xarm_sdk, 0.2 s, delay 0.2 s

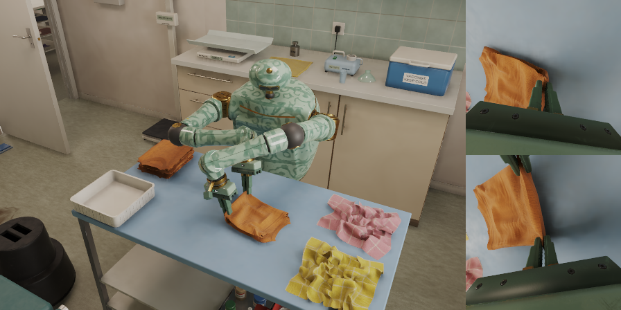R 465 59 56, 28 19 -94, -12 -97 -23, 6. L 604 50 55, -8 22 -97, -11 -97 -21, 8. Base. Camera 1594 642 1001, -74 -42 -52, -49 87 -2
right.set_servo_cartesian([465.2, 59.4, 56.2, -166.3, -14.5, -10.3])
right.set_gripper_position(49)
left.set_servo_cartesian([603.7, 50.2, 54.8, -167.6, 5.9, -5.2])
left.set_gripper_position(59)
base.move(0.0, 0.0, 0.0)

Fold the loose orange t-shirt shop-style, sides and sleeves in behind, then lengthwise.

right.set_servo_cartesian([464.6, 66.7, 84.0, -166.3, -14.4, -10.3])
right.set_gripper_position(52)
left.set_servo_cartesian([603.4, 56.6, 81.2, -167.5, 5.9, -5.2])
left.set_gripper_position(54)
